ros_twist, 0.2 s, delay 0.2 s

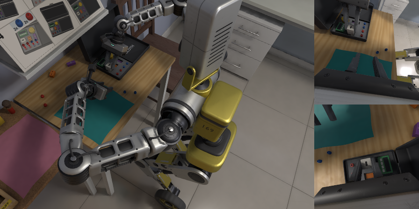R 482 -50 40, 1 53 -85, 100 -1 0, 27. L 400 88 78, -1 -73 -68, -100 1 0, 38. Base. Camera -42 586 939, 20 -52 -83, -87 -48 9

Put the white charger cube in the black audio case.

right_twist: {linear: {x: -0.001, y: 0.001, z: -0.021}, angular: {x: 0.00, y: 0.00, z: 0.00}}
right_gripper: {position: 0.017}
left_twist: {linear: {x: 0.000, y: 0.000, z: 0.000}, angular: {x: 0.00, y: 0.00, z: 0.00}}
left_gripper: {position: 0.038}
cmd_vel: {linear: {x: 0.000, y: 0.000}, angular: {z: 0.00}}
